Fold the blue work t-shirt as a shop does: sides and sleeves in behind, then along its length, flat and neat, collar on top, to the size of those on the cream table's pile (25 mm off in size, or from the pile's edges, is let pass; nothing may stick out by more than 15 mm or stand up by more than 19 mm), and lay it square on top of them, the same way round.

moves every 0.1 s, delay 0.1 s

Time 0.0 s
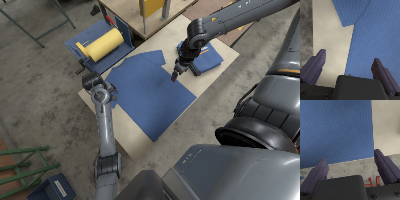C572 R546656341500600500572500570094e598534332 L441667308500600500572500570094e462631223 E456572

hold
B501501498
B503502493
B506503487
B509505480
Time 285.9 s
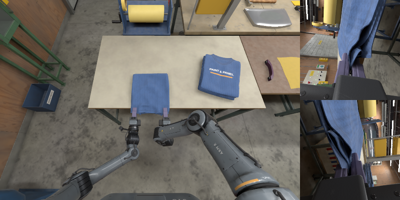C569 R528701312500514599500401514010e555620271 L475701312500514599500599486009e425649209 E500569

R501495500497500499500 L500495500497500499500
R501493500496500500500e509488511 L499493500496500499500
R501491500495500500500e510484513 L499491500495500500500
R501490500494500500500e511484512 L499490500494500500500
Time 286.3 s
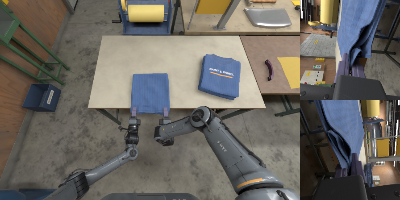C569 R529699312500519598500402519010e558617274 L474699312500520598500598480008e422648209 E500569

R500489500493500500500e511482513 L500488499493500500500
R500487500493500500500 L500487499493500500500
R500486500492499500500 L500486500492500500500
R500486501491500500500e510474514 L500486500490500500500
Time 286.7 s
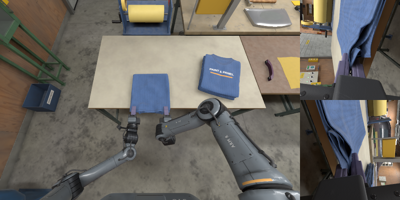C569 R529693312500530595500405530010e563609279 L474693312500530595500595470008e416647208 E500569

R500486501490500499500 L500486500490500500500
R501486501489500499500 L499486501490500500500
R500487502490500500500e503468513 L500487502490500500500
R499487503490500500500 L500487502490499500500
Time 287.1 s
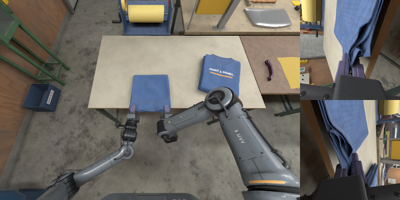C569 R529687312500544590499410544010e567597285 L474687312500545590500590455008e412646208 E500569

R500486502489500500500 L500486503490499500500
R500486502489500500500e499462508 L500486503490500500500
R500487503490501500500e505467506 L500486503490500500500
R501486502490501500500e513470504 L500486502489500500500
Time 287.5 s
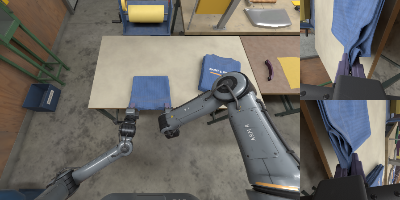C569 R529681313500558582499418558010e566581290 L474681313500558582500582442008e412645211 E500569

R500485502490500500500e519472502 L500485502490500499500
R499485502490499500500e523476499 L501485503491500499500
R499486502491500500500e525484498 L500486503491500500500
R500485503491500500500e527489496 L500486503491500501500e504498521
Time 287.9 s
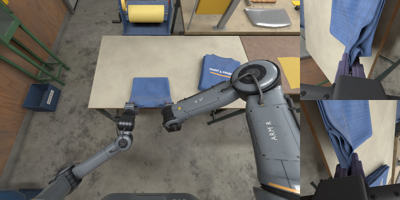C569 R529675314500569572499428569010e574570291 L474675314501569572501572431008e413646215 E500569

R500485503491500500500e527491495 L499486503491500501500e502499526
R500485504491500500500e525496494 L500485504491500500500
R500485504491500500500e522496494 L500484504491500500500
R500486504492500500500e515493496 L500486503492500500500
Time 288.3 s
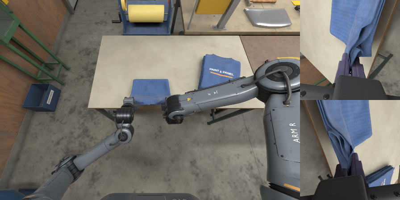C569 R529668315500578562499438578010e585566288 L474668316500578562500562422008e414644225 E500569

R500487503493500500500 L499488503493499500500
R500490502494500500500 L499490503493500500500
R501491502495500500500 L500491503494500500500
R500492502495500500500 L501493501495500500500
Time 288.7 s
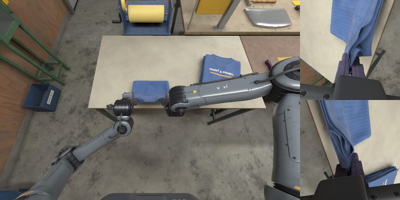C569 R529663317500584554499446584010e590563287 L474663317500584554500554416008e414641234 E500569

R500494502496500500500 L500494501497500500500
R500496501 L499496501498500500500
R500498500499500500500 L500498501
L500499500499500500500
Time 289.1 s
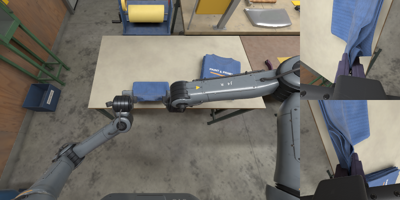C569 R529660317500586550499450586010e592560286 L474660317500587550500550413008e415640238 E500569

hold
L500500500
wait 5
R500499500 L500499500
R500496500e499495500 L500496500e500495501
